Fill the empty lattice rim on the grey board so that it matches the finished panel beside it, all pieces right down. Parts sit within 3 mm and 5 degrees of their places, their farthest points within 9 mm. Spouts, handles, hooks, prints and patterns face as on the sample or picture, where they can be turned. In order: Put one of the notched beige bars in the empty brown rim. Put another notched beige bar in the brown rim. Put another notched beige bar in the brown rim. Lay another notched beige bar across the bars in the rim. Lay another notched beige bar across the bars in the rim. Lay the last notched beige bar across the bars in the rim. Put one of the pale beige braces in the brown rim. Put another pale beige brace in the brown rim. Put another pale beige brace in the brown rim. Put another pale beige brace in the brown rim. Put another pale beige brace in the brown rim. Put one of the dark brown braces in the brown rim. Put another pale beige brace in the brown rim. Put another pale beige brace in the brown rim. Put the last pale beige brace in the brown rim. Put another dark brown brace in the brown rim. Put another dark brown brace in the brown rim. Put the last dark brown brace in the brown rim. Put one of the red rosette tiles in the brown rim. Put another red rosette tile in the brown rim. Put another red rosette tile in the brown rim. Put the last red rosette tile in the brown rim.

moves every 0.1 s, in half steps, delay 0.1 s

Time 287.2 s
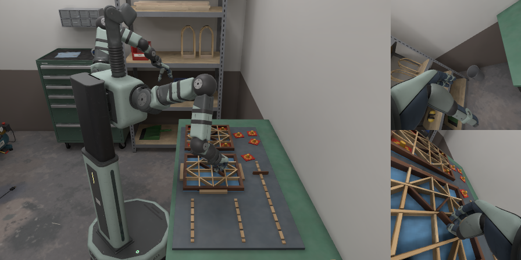C529 R529695509500599511570492571003t513533603i520548605m505548604r492536548e509592504 L455645681500600500429500430081t513510603i518411604m503411605r489410602e378560652

R496506502489500488500
R492508504486500486500
R492510504486500486500
R495506503490500490500
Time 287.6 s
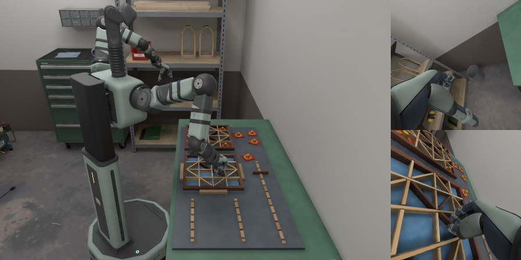C529 R529696510509600503569492572002t512533604i520548605m505548604r492536548e510592504 L455645681500600500429500430081t513510603i518411604m503411605r489410602e378560652

hold
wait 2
Rt502505499
hold
hold
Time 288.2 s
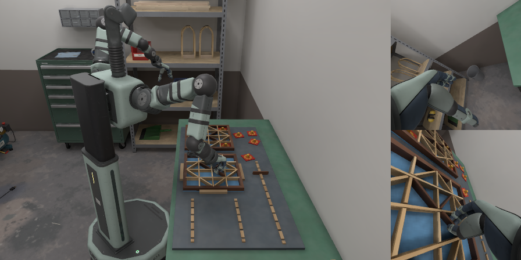C529 R529697510512599500569492572002t512533604i520548605m505548604r492536548e510592504 L455645681500600500429500430081t513510603i518411604m503411605r489410602e378560652

R498506499498500503500t502510496i499495498m500496499
R497512500496500505500t503517493i498491497m500493497
R497516500495500506500t503518492m500492497
R497516500495500506500i498490496m500491496r500500499
R497512500496500505500
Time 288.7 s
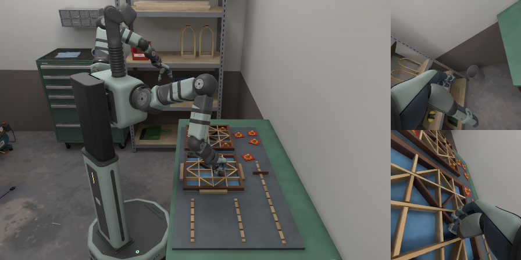C529 R529699510508600497569496572001t513534603i519548605m505548605r492536548e511593505 L455645681500600500429500430081t513510603i518411604m503411605r489410602e378560652

R497508500498500503500
Rm499492497
R497508498499500502500
hold
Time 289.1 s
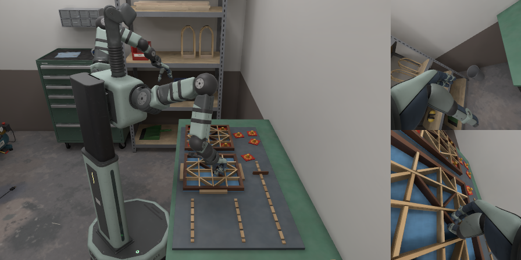C529 R529700510507600496569498572001t512534603i519547605m505547604r492536547e511592506 L454645681500600500429500430081t513510603i518411604m503411605r489410602e378560652

hold
R496506499t501509496i500495498m500496498
R497504498t501500500i500499500m500499500
R497504498t500499500i500501500m500501500
hold
R496500499t500500499i500501500m500501500
